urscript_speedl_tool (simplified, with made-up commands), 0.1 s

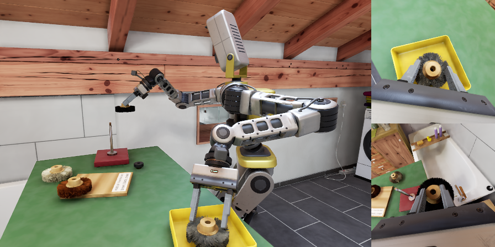R -302 135 1167, -74 64 -20, -26 0 96, 34. L 53 323 477, -21 77 -60, -94 0 33, 62. Base. Camera 374, 0 20 98, 100 0 0

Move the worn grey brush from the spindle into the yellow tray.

right: speedl(in_tool([0.000, 0.000, 0.000, 0.00, 0.00, 0.00]), a=5)
right: rq_move(255)
left: speedl(in_tool([0.053, 0.003, -0.098, -0.14, -0.01, 0.15]), a=5)
left: rq_move(111)
set_base([0.000, 0.000, 0.00])
